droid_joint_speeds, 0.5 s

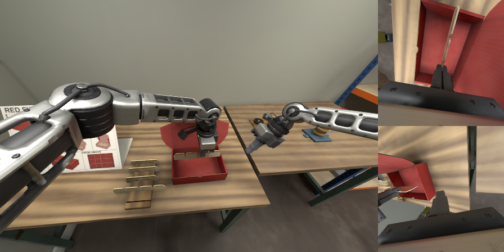R joints 80 71 -99 97 -68 61 -163, 415 -295 111, 1 47 -88, -2 -88 -47, 0. L joints 89 -9 -109 68 -83 73 -15, 428 -101 106, -1 1 -100, 100 -1 -1, 1. Torso joints 476. Base. Head -6 42. Camera 123 -10 536, 74 -8 -67, -11 -99 0

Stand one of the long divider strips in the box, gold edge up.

[0.00, 0.00, 0.00, 0.00, 0.00, 0.00, 0.00, 1.00, -0.09, -0.04, -0.03, -0.12, -0.03, -0.05, -0.06, 1.00, 0.000, 0.000, 0.000, 0.000, 0.00, 0.00]
